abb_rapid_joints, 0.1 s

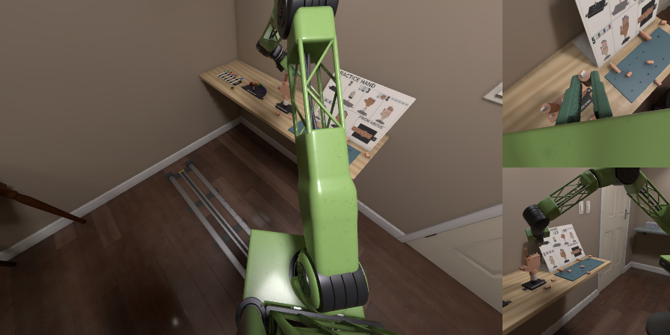R joints -14 49 74 -51 73 106, 1018 60 244, 10 -75 -66, -94 -29 17, 17. Torso joints 574. Base. Camera 12 203 725, 57 7 -82, 12 -99 0
MoveAbsJ [-14.5,49.0,73.7,-51.3,73.5,106.0], vmax, fine, tool0;
g_MoveTo 16.7;
Set_torso [574.3];
Set_base [0.0,0.0,0.0];

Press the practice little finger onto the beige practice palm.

MoveAbsJ [-14.4,50.7,71.6,-51.5,74.4,114.2], vmax, fine, tool0;
g_MoveTo 0.0;
